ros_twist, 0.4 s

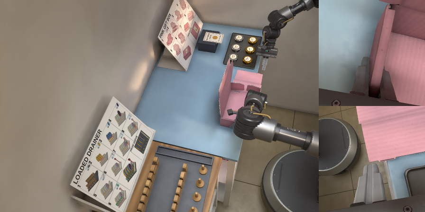R 423 -369 876, 1 55 -84, 100 -2 0, 0. L 521 44 866, 43 -1 -90, -3 -100 0, 9. Base. Camera 440 916 2382, 27 -49 -83, -94 -30 -13

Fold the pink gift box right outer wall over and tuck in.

right_twist: {linear: {x: 0.006, y: -0.001, z: -0.004}, angular: {x: 0.00, y: 0.00, z: 0.00}}
right_gripper: {position: 0.000}
left_twist: {linear: {x: 0.000, y: 0.000, z: 0.000}, angular: {x: 0.00, y: 0.00, z: 0.00}}
left_gripper: {position: 0.004}
cmd_vel: {linear: {x: 0.000, y: 0.000}, angular: {z: 0.000}}
